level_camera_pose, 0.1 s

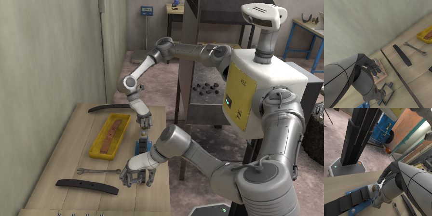R -55 790 1116, 0 100 -1, 67 0 -74, 12, tips 16 31 122, 18 71 124, 7 47 80, -11 44 71. L -46 705 659, 0 100 0, 100 0 2, 50, tips 13 -17 134, 26 -84 135, 7 -84 135, -11 -44 72. Base. Camera 939, 3 52 86, 100 -5 0
R486697529500600499567500426012t500500500i500500500m500500500r500500500 L488676415500600500600500502050t500500500i500500500m500500500r500500500 B500500500

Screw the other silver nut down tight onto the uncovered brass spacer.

R486697529500600500586500449006t500505500i500495500r500500499 Lt499501500i500499500m500499500
